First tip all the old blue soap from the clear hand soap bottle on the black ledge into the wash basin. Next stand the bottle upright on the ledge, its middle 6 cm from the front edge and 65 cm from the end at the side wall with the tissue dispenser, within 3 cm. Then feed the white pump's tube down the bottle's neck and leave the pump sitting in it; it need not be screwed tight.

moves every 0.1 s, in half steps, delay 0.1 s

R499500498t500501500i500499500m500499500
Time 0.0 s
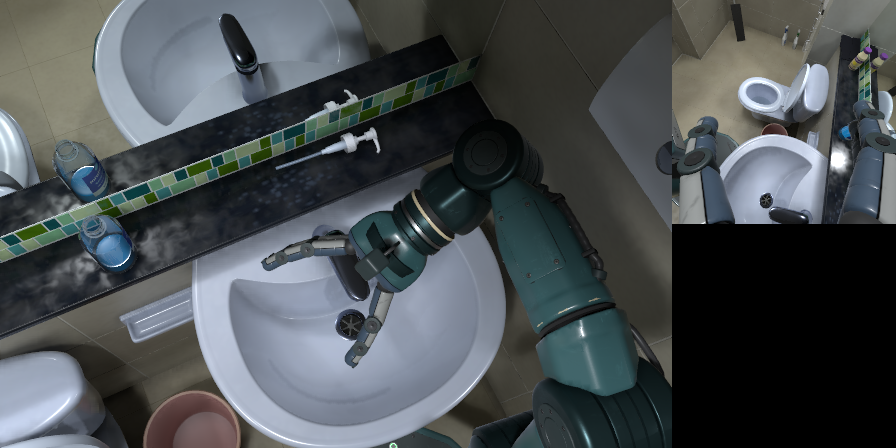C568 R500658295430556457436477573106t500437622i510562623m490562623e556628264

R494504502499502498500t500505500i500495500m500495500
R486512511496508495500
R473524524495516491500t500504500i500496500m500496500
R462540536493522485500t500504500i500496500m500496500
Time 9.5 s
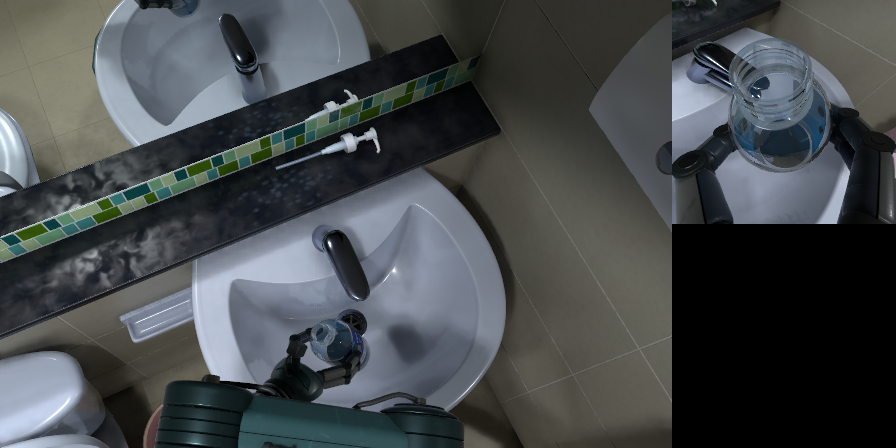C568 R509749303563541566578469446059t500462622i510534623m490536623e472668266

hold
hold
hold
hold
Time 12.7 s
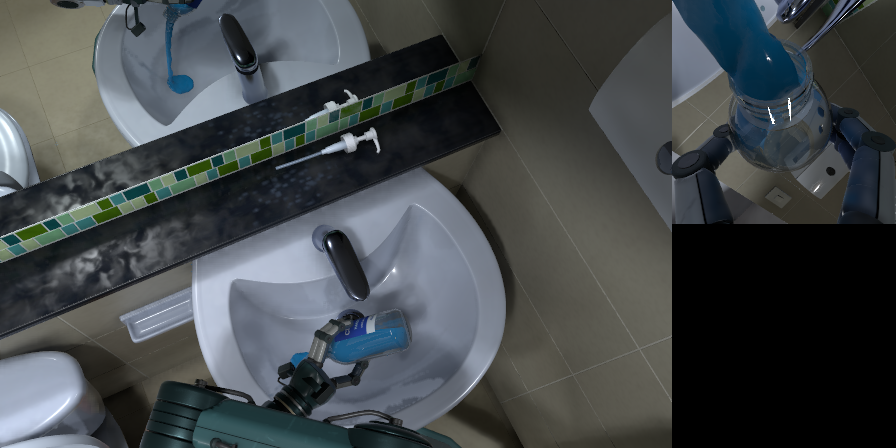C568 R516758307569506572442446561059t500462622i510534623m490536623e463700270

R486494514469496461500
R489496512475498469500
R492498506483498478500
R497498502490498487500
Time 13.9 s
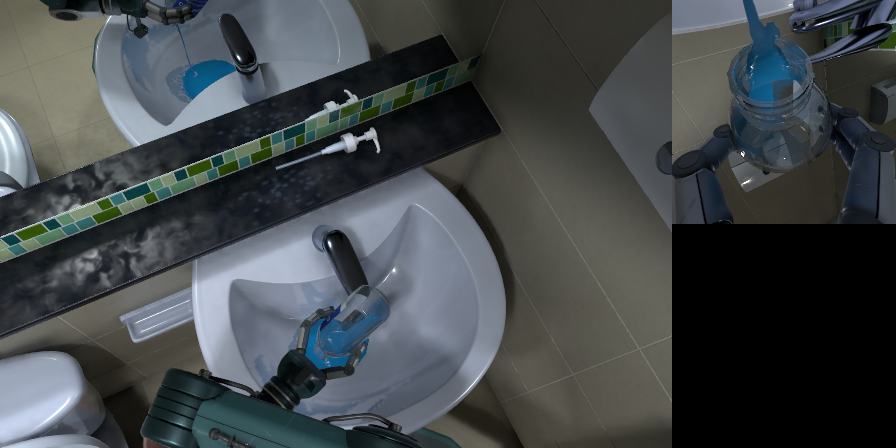C568 R512758310569502572429483568059t500462622i510534623m490536623e463700272

hold
hold
hold
hold
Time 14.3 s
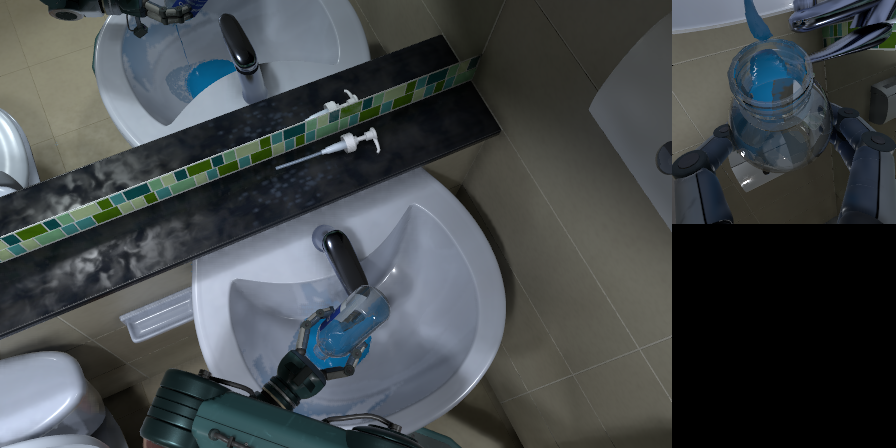C568 R512757310569502573429483568059t500462622i510534623m490536623e463700272

hold
hold
hold
hold
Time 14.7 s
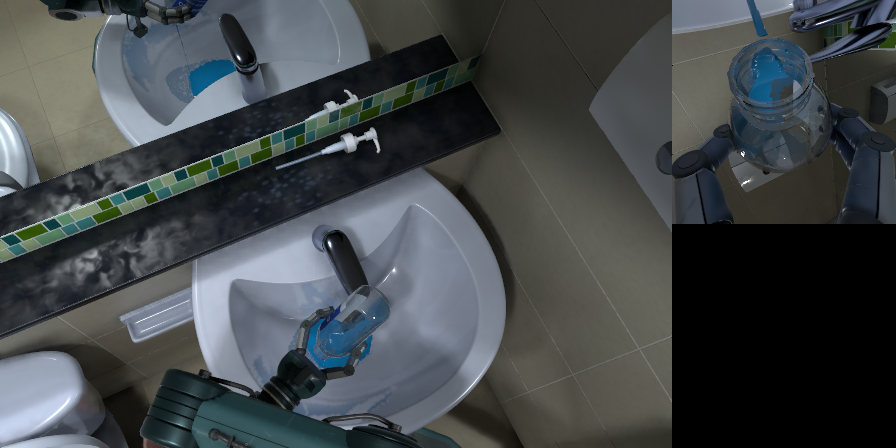C568 R512757310569502573429483568059t500462622i510534623m490536623e463700272

hold
hold
hold
hold
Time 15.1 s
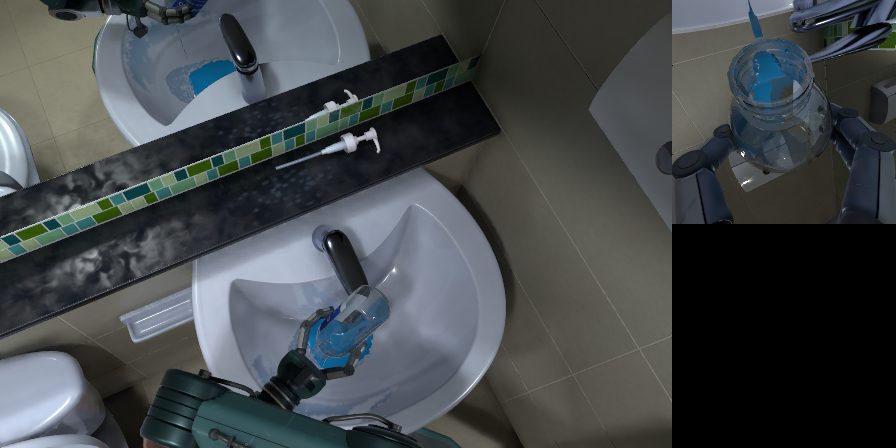C568 R512757310569502573429483568059t500462622i510534623m490536623e463700272

hold
hold
hold
hold
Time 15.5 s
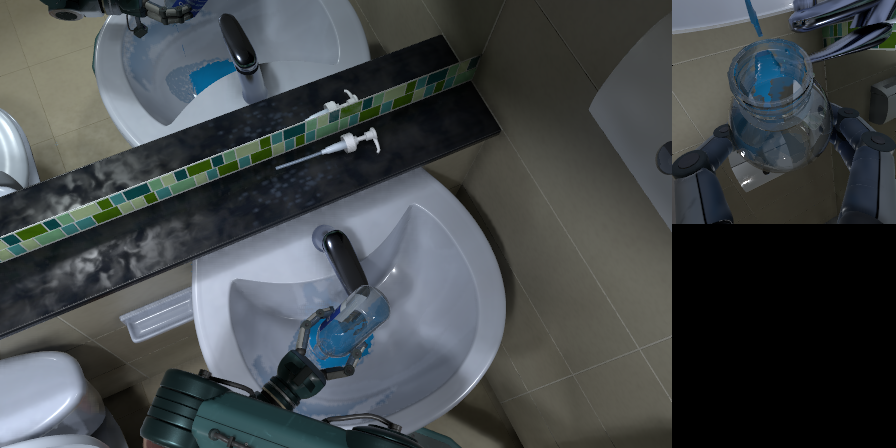C568 R512757310569502573429483568059t500462622i510534623m490536623e463700272

hold
hold
hold
hold
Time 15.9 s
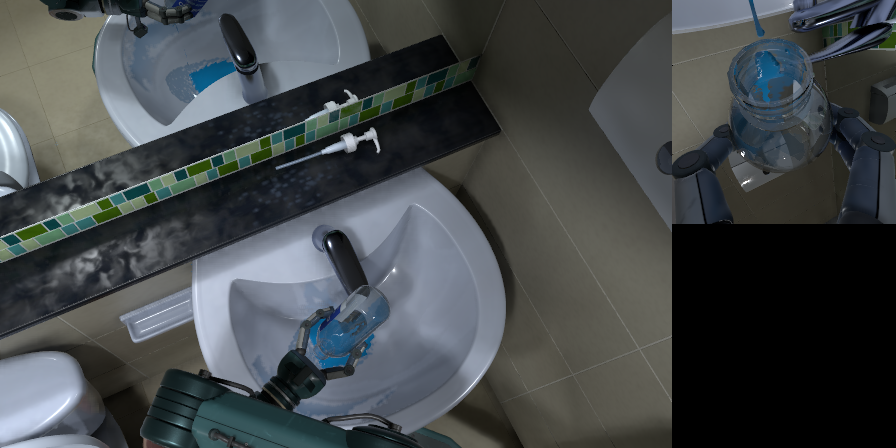C568 R512757310569502572429483568059t500462622i510534623m490536623e463700272

hold
hold
hold
hold
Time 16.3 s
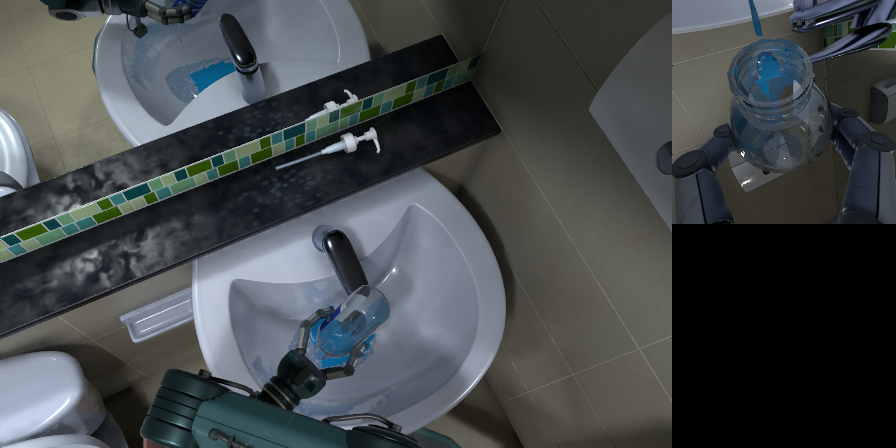C568 R512757310569502573429483568059t500462622i510534623m490536623e463700272

hold
hold
hold
hold
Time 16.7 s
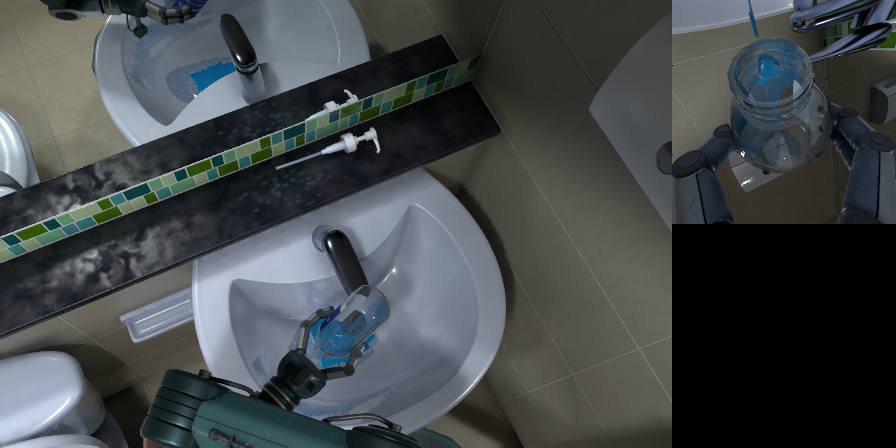C568 R512757310569502573429483568059t500462622i510534623m490536623e463700272

hold
hold
hold
hold
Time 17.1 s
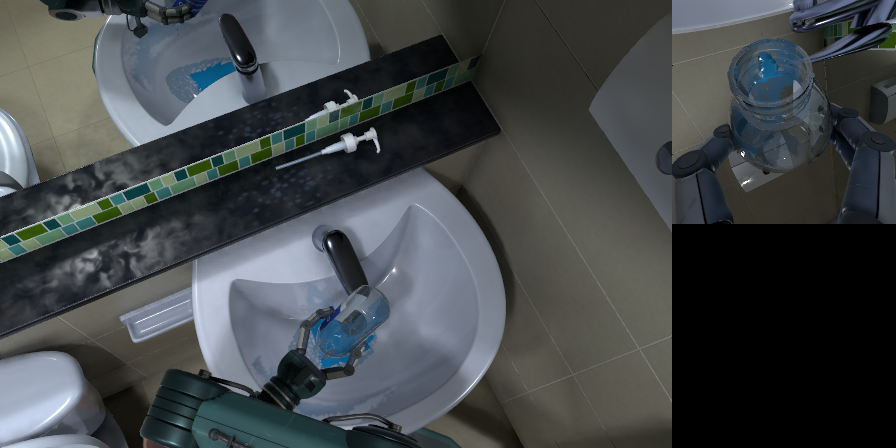C568 R512757310569502573429483568059t500462622i510534623m490536623e463700272

hold
hold
hold
hold
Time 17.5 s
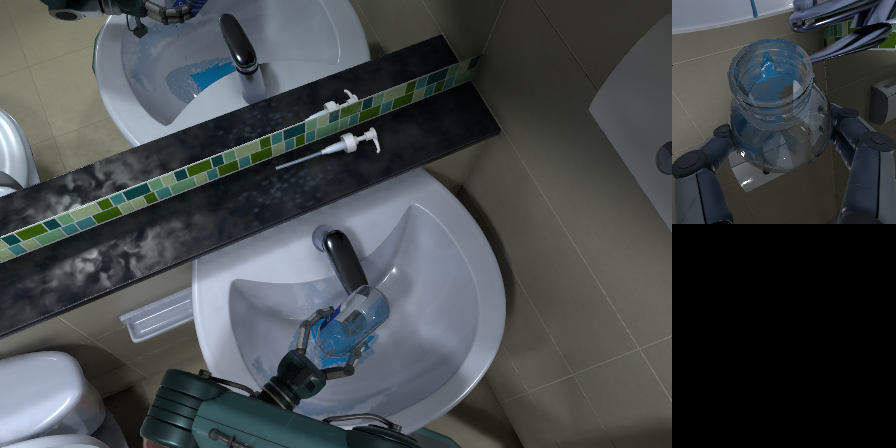C568 R512757310569502573429483568059t500462622i510534623m490536623e463700272

hold
hold
hold
hold
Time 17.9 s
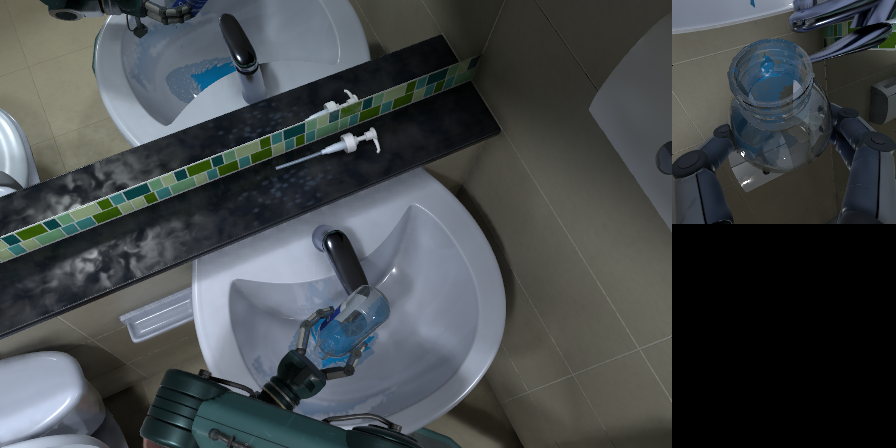C568 R512757310569502573429483568059t500462622i510534623m490536623e463700272

hold
hold
hold
hold
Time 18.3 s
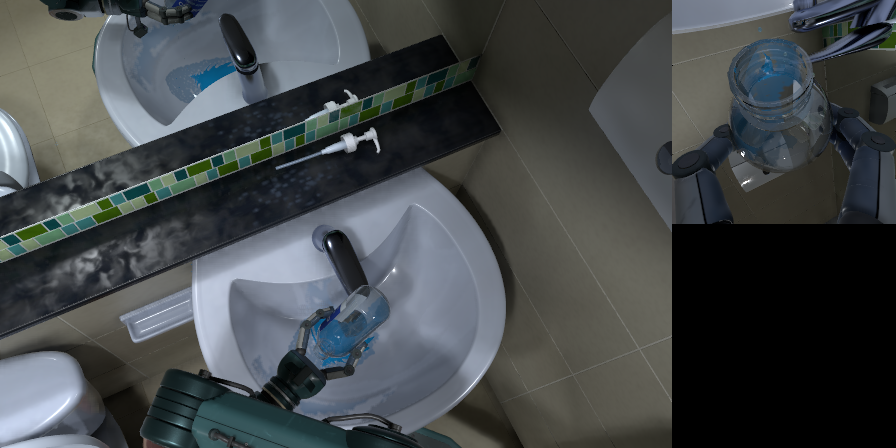C568 R512757310569502573429483568059t500462622i510534623m490536623e463700272

hold
hold
hold
hold
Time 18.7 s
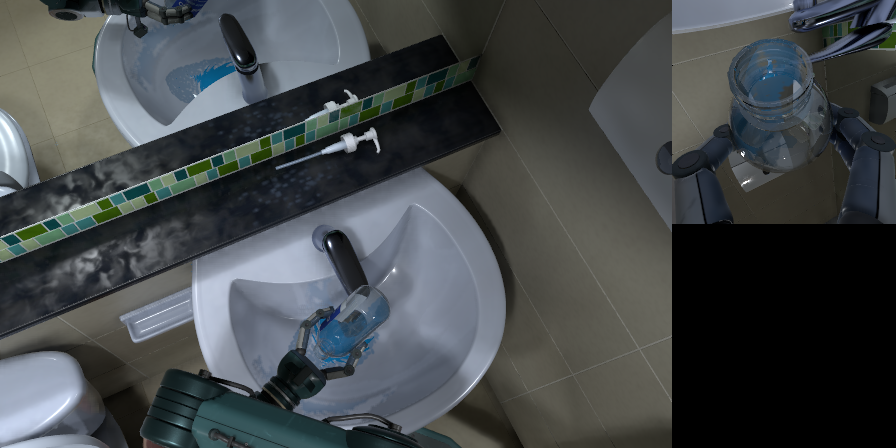C568 R512757310569502573429483568059t500462622i510534623m490536623e463700272

hold
hold
hold
hold
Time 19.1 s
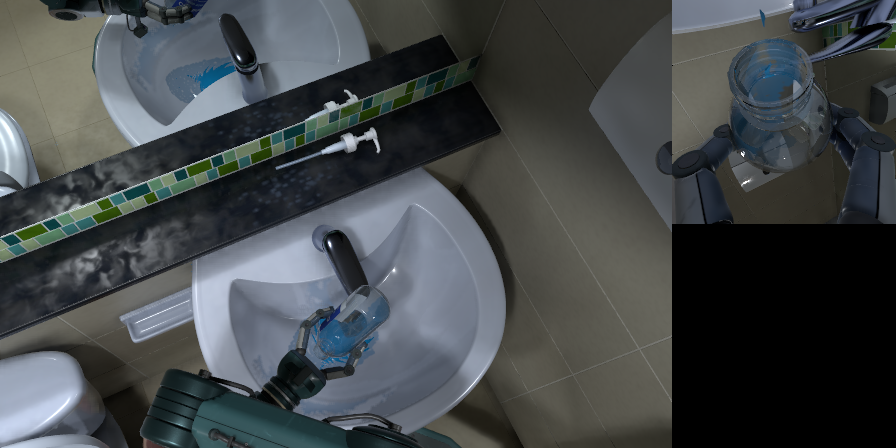C568 R512757310569502573429483568059t500462622i510534623m490536623e463700272

R505500496505500506500
R508500494510502513500
R512502493517502522500
R515502490526502533500
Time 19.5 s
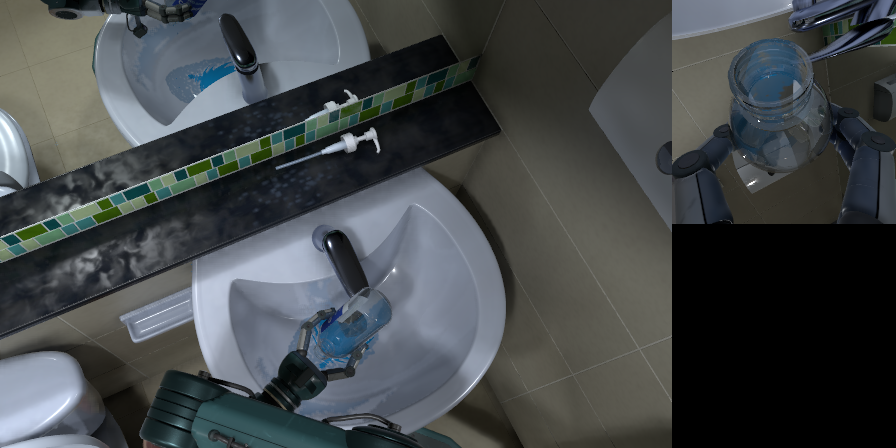C568 R513758309569502572431475567059t500462622i510534623m490536623e463700272

R519504485534502542500
R522504483537504547500
R522504483537506550500
R518502483538506551500
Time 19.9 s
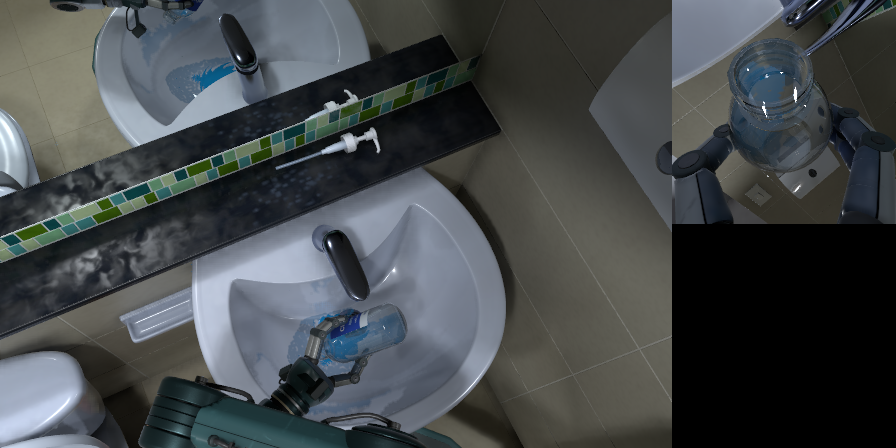C568 R517759306569506572446439558059t500462622i510534623m490536623e463700269

R514502486538506551500
R511502488538508551500
R510502490538510551500
R508500491537510550500e506484485
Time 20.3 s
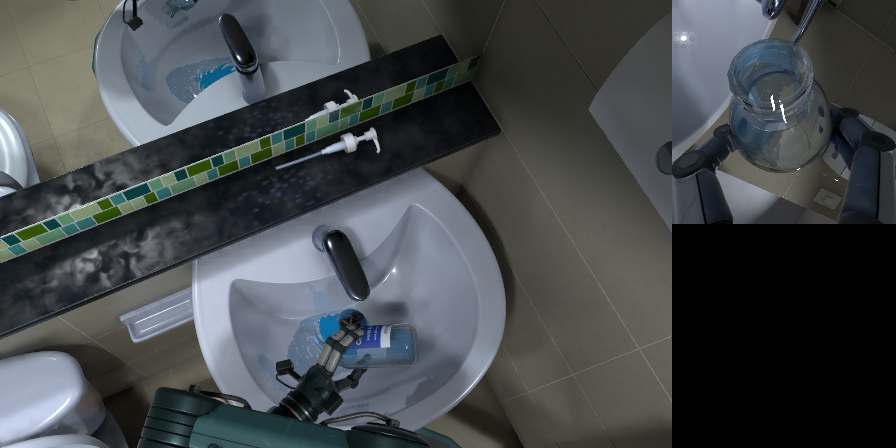C568 R520759303569512571474412540059t500462622i510534623m490536623e462698267

R504498492536510551500e504478486
R502494493536510551500e506478488
R498492494536512551500
R493490498534514552500
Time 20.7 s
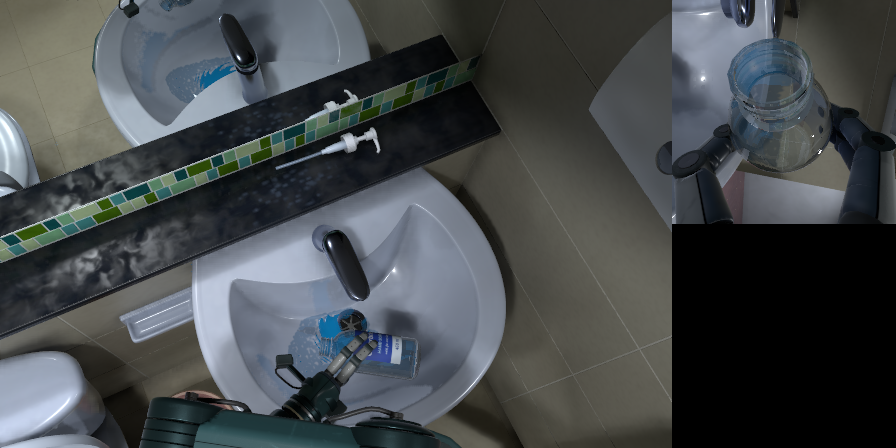C568 R520759302568519570512402515059t500462622i510534623m490536623e463694264

R487484500531514552500
R483480504528512552500
R470478514521504549500
R456476525513494546500
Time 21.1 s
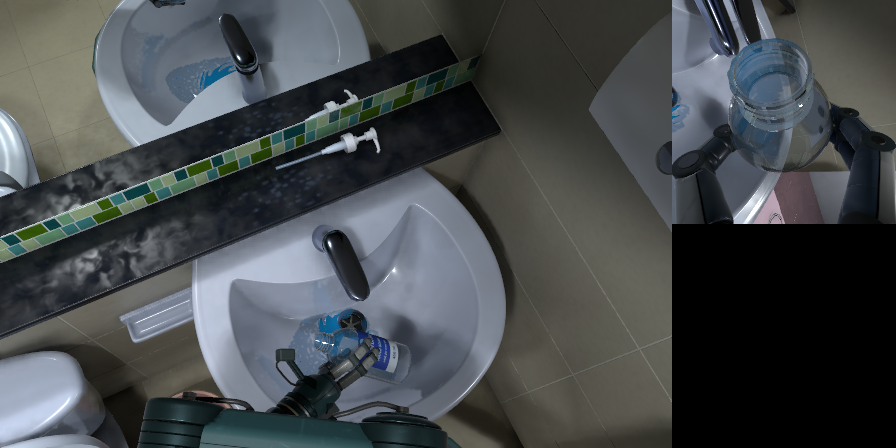C568 R517756301566529569549413490059t500462622i510534623m490536623e464684264

R439472536504484540500
R428470545497474538500
R422470552494468538500e560424524
R418470555493466536500e565432527
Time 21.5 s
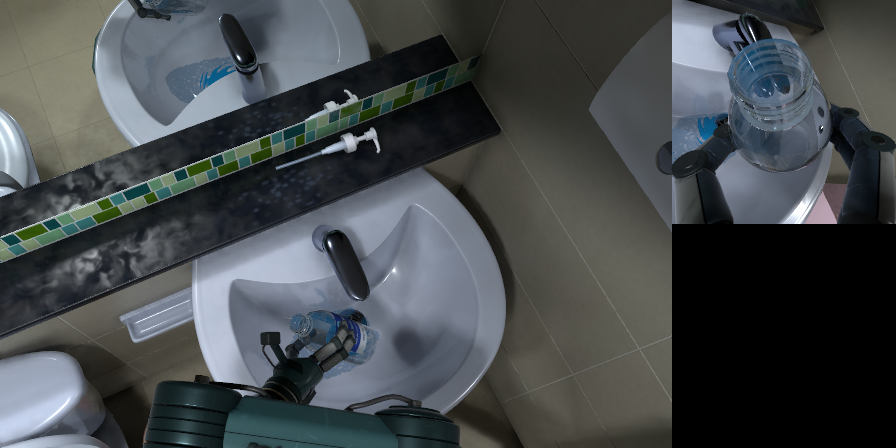C568 R502750310542547577577437496059t500462622i510534623m490536623e474664268

R417470556493464536500
R416472555493466536500
R414478556493468533500
R414482559494470531500
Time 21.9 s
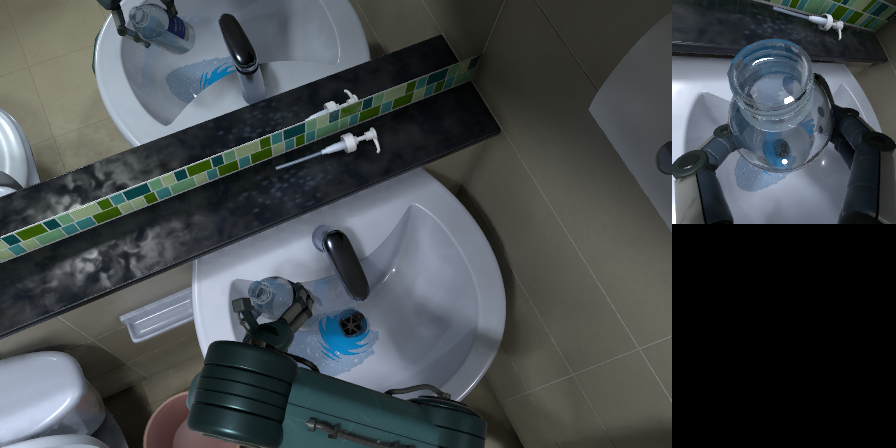C568 R483745322509559581589460519059t500462622i510534623m490536623e487654275

R415486560494472528500
R415492560496474527500
R413494561496474524500
R413496561496476524500
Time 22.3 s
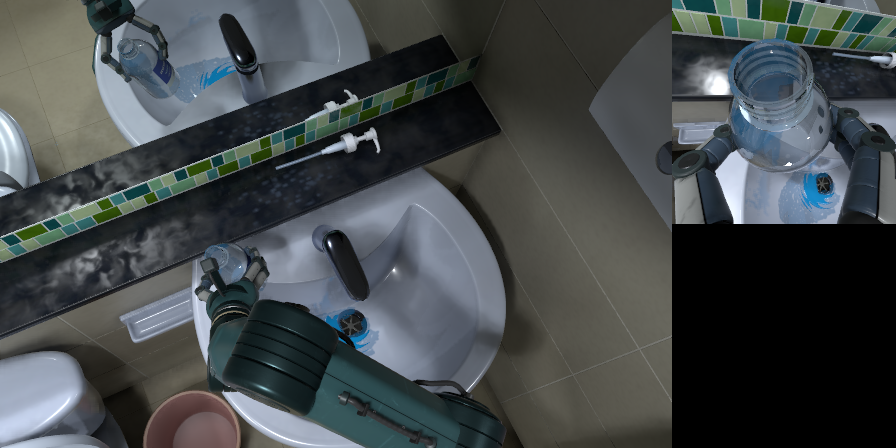C568 R463743335482561577590479538059t500462622i510534623m490536623e493654284

R416498562496476524500
R422500560495478522500
R436506554497482518500
R449512548498486514500
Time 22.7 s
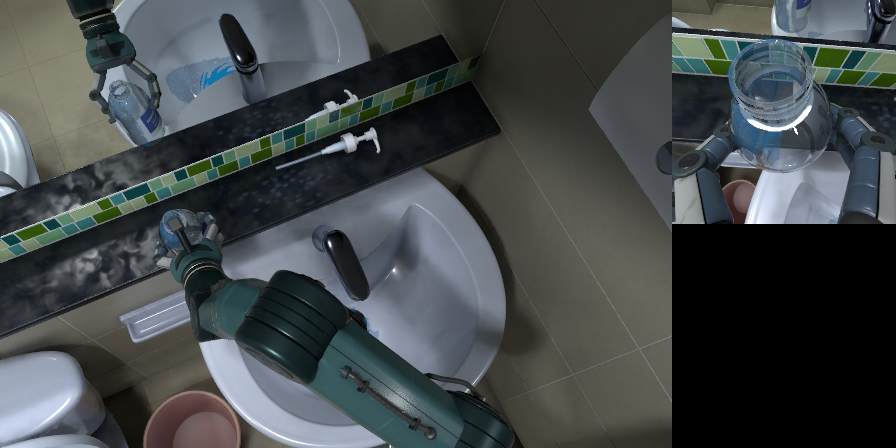C568 R447742347463560571586494551059t500462622i510534623m490536623e494659290

R466518537
R481522528500496503500
R490520516
R496516508
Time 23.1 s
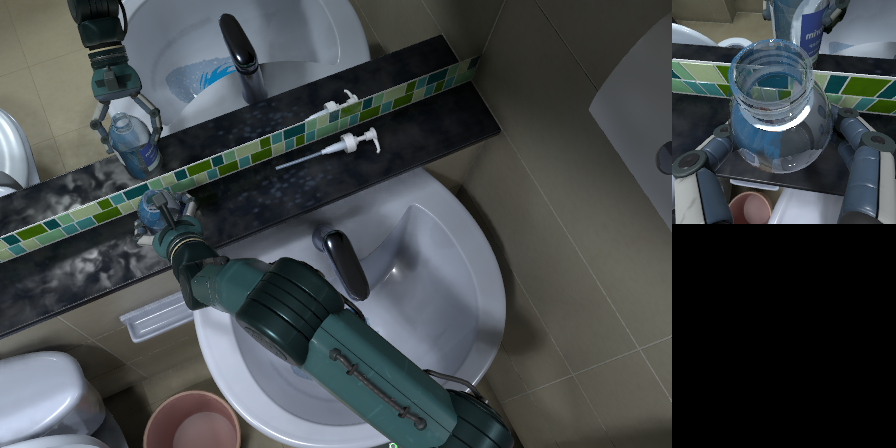C568 R438746355455558568583499556059t500462622i510534623m490536623e493668295

R500510500
R502504499
hold
R502500499
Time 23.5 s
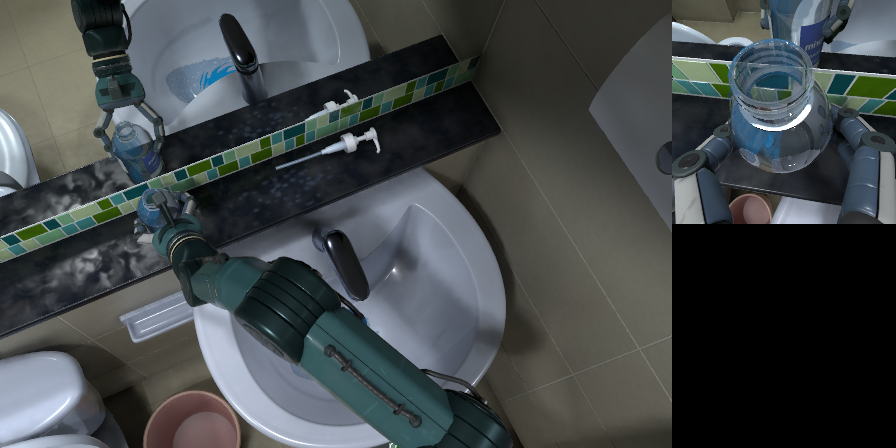C568 R438749357454558568583500556059t500462622i510534623m490536623e492671296

hold
hold
hold
hold
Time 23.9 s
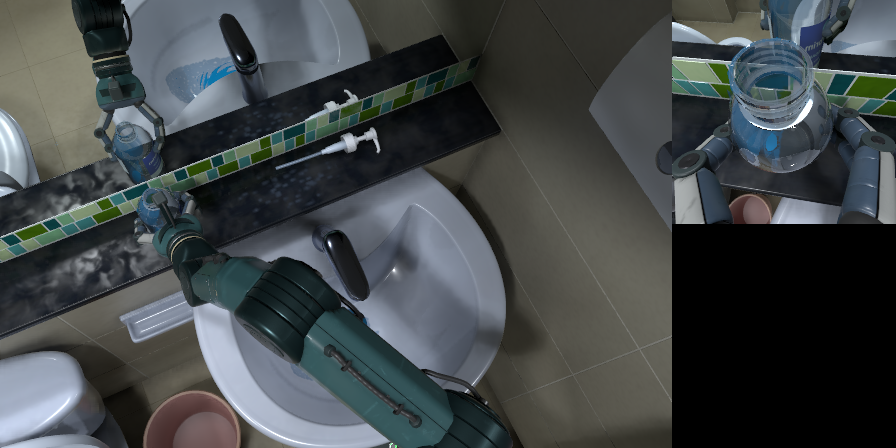C568 R438749357454558568583500556059t500462622i510534623m490536623e492671296

R502498496
hold
R502498496
hold
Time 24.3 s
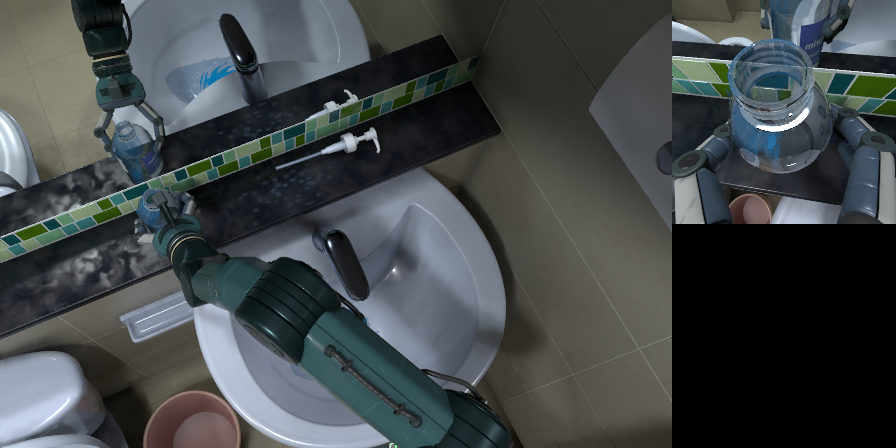C568 R438749357454558568583500556059t500462622i510534623m490536623e492671296

hold
Rt500518498i500486498
Rt500508500i500493500m500493500
Rt500499500i500501500m500501500
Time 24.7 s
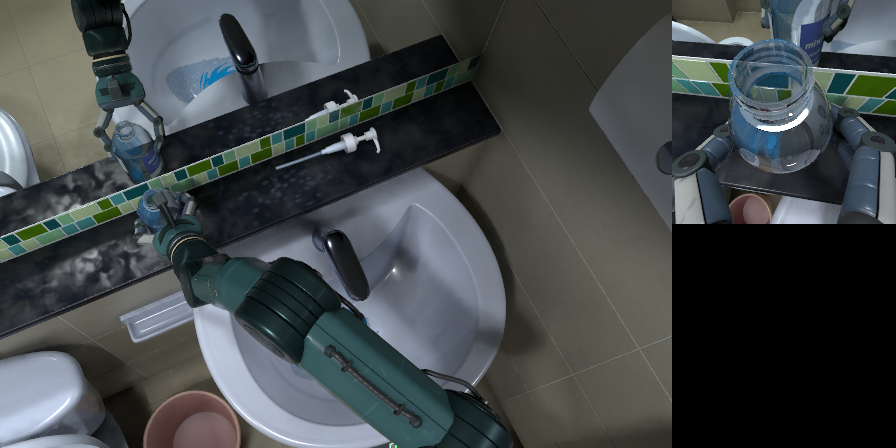C568 R438749356454558568583500556059t500462622i510534623m490536623e492671296

Rt500498500i500502500m500502500
Rt500497500i500503500m500503500
Rt500497500i500503500m500504500
Rt500492500i500510500m500508500
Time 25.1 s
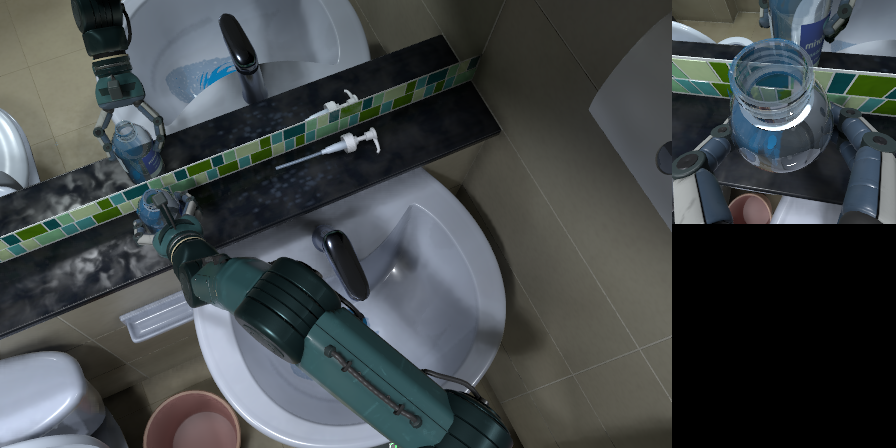C568 R438749356454558568583500556064t500459622i510536623m490539623e492671296

Rt500494500m500506500
Rt500496500
Rm500502500
hold
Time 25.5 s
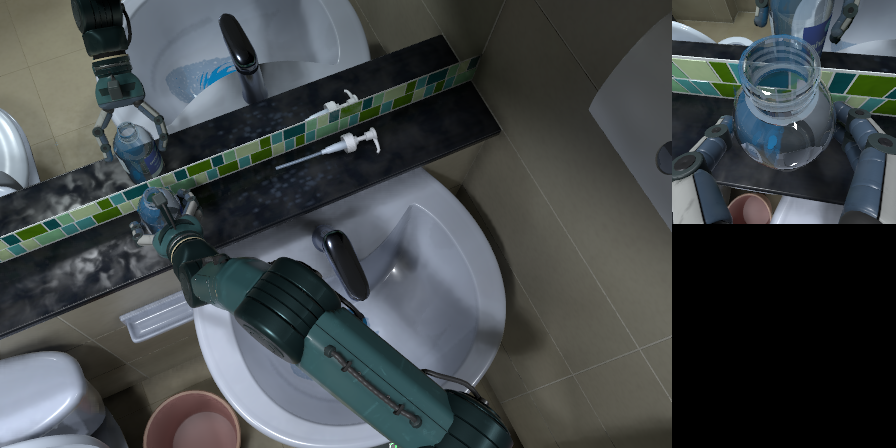C568 R438749356454558568583500556078t500453622i510545623m490545623e492671296

hold
hold
R503496495
R505492491
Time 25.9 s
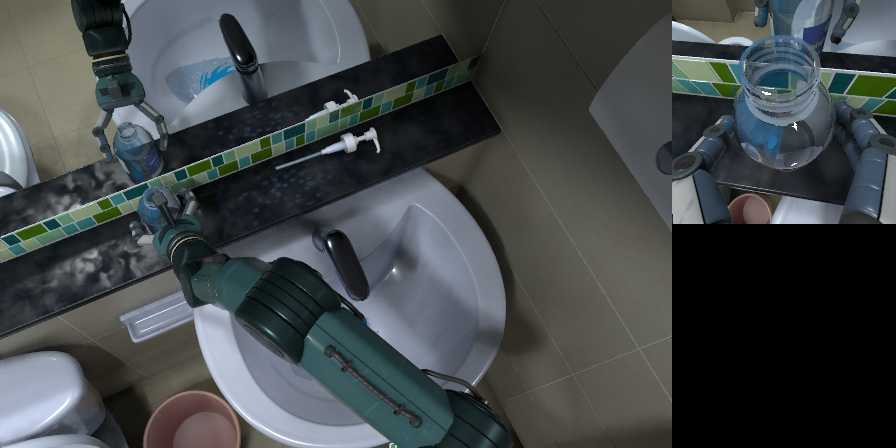C568 R438749356454558568583500556079t500453622i510546623m490546623e493670296

R511482481
R517474473
R524466466
R527460460e524458476
